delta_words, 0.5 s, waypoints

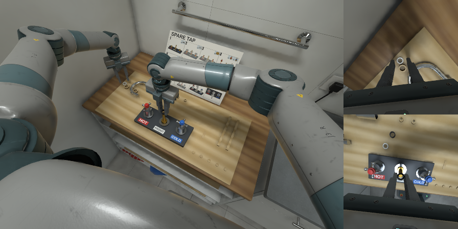R -38 605 420, 0 100 0, 87 0 -50, 22. L -299 692 716, 0 100 0, 92 0 38, 38. Base. Head 24 56. Camera 741, 0 84 55, 100 0 0

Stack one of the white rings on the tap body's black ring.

R down 29 close 12 L left 1 down 24 near 2 B500500500
